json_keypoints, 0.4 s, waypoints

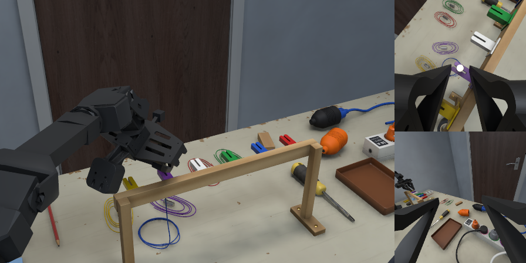R 268 -500 317, 72 69 -10, 68 -73 -10, 66. L 318 229 198, 27 -42 -87, -85 -53 0, 28. Camera -404 472 739, 78 -34 -53, -39 -92 1
{"right": {"points": [181.6, -582.1, 329.0, 238.7, -468.4, 321.4, 297.2, -530.8, 312.6]}, "left": {"points": [285.7, 279.7, 301.6, 297.6, 216.2, 197.7, 338.0, 241.6, 197.7]}}

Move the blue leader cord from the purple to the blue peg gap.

{"right": {"points": [181.6, -582.1, 329.0, 238.7, -468.3, 321.5, 297.2, -530.8, 312.6]}, "left": {"points": [286.1, 279.4, 300.5, 305.8, 221.1, 196.4, 330.1, 236.3, 196.5]}}
